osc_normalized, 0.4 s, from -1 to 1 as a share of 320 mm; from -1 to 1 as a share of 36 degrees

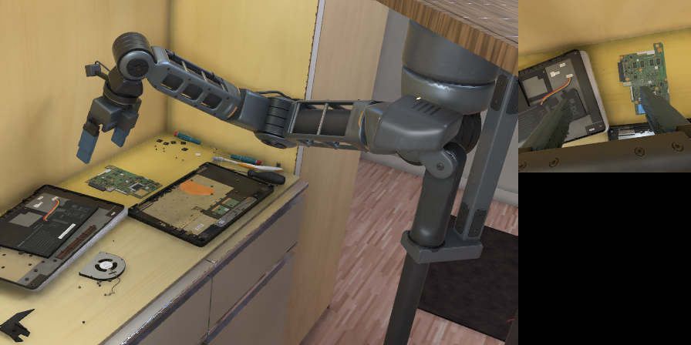R 829 -355 910, 27 -22 -94, -68 -73 -2, 94. Camera 863 802 1467, -28 -84 -46, -96 26 10

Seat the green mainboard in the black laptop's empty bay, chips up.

[-0.034, -0.060, -0.071, 0.011, 0.051, -0.029, -1.00]
